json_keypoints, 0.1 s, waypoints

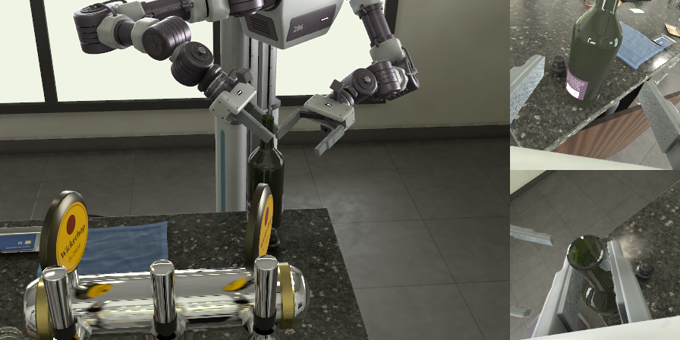R 408 -432 231, 75 34 -57, 41 -91 0, 27. L 384 -324 169, 7 -96 -27, -100 -7 0, 104. Camera 1294 -1376 938, -60 60 -52, 70 71 2
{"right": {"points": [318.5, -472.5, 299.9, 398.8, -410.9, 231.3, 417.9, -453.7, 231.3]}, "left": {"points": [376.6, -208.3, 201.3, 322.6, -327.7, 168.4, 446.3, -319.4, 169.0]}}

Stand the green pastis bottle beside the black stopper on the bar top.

{"right": {"points": [319.0, -473.0, 297.9, 394.1, -399.8, 229.3, 423.5, -465.7, 229.1]}, "left": {"points": [376.6, -207.7, 201.5, 322.5, -327.2, 169.1, 446.2, -318.9, 169.4]}}
